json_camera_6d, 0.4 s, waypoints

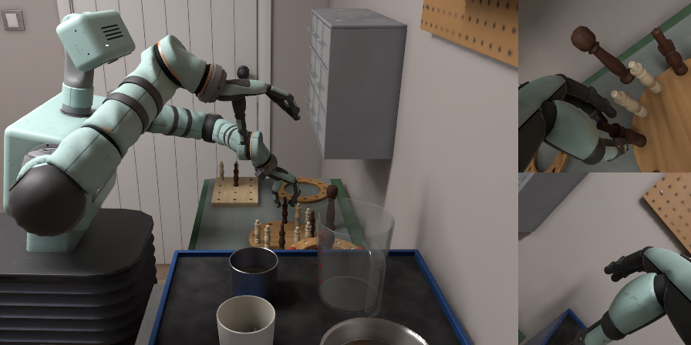R 16 -81 872, 43 80 43, 89 -46 -2, 81, tips 13 -10 103, 18 89 104, 3 90 105. L 72 84 1378, 0 92 39, -94 13 -32, 25, tips 13 -21 104, 20 -58 106, 5 -58 105. Base. Camera 710, 0 -92 -39
{"right": {"position": [0.016, -0.081, 0.872], "rotation": [-0.185, -0.384, 0.904, 0.886, -0.464, -0.016], "gripper": 0.081, "thumb": [0.013, -0.010, 0.103], "index": [0.018, 0.089, 0.104], "middle": [0.003, 0.090, 0.105]}, "left": {"position": [0.072, 0.084, 1.378], "rotation": [0.344, 0.368, -0.864, -0.939, 0.133, -0.317], "gripper": 0.025, "thumb": [0.013, -0.021, 0.104], "index": [0.020, -0.058, 0.106], "middle": [0.005, -0.058, 0.105]}, "base": [0.000, 0.000, 0.000]}

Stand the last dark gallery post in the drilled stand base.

{"right": {"position": [0.016, -0.081, 0.873], "rotation": [-0.185, -0.384, 0.904, 0.886, -0.464, -0.016], "gripper": 0.081, "thumb": [0.013, -0.010, 0.103], "index": [0.018, 0.089, 0.104], "middle": [0.003, 0.090, 0.105]}, "left": {"position": [0.003, 0.018, 1.480], "rotation": [0.105, 0.385, -0.917, -0.994, 0.037, -0.098], "gripper": 0.024, "thumb": [0.013, -0.020, 0.104], "index": [0.020, -0.059, 0.106], "middle": [0.005, -0.058, 0.105]}, "base": [0.000, 0.000, 0.000]}
